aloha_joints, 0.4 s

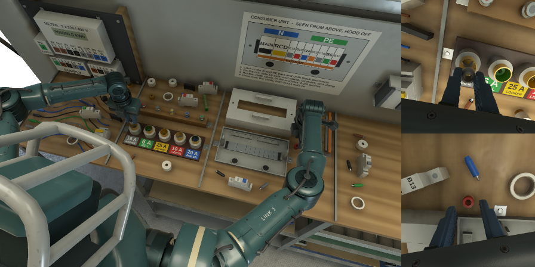R joints 83 42 -96 40 -92 76 -106, 592 -477 56, 4 -12 -99, -96 -26 0, 34. L joints 91 36 -102 89 91 -79 54, 505 169 89, 0 0 -100, 1 -100 0, 19. Torso joints 380. Base. Camera 27 -244 943, 49 14 -86, 25 -97 -1
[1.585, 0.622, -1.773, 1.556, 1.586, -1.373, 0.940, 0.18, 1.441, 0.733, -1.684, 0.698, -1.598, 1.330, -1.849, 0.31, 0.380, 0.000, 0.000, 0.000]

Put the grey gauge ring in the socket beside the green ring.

[1.571, 0.617, -1.788, 1.549, 1.577, -1.349, 0.939, 0.00, 1.414, 0.715, -1.682, 0.670, -1.596, 1.305, -1.858, 0.31, 0.379, 0.000, 0.000, 0.000]
